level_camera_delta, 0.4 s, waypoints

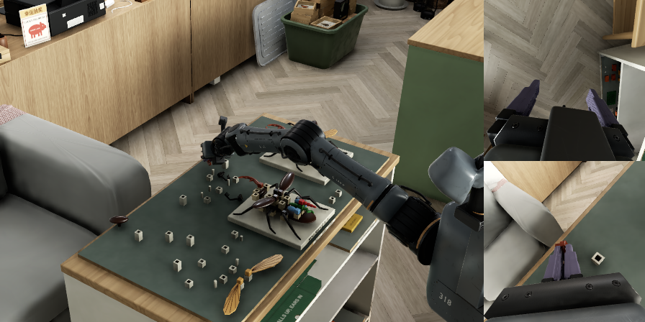R -88 1212 1933, -33 68 65, 94 15 32, 9. L 196 1404 931, 0 100 0, -55 0 84, 94. Base. Camera 2110, 1 54 84, 100 -2 0

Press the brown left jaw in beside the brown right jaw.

R484488434537465465491 L499500499 B500500500
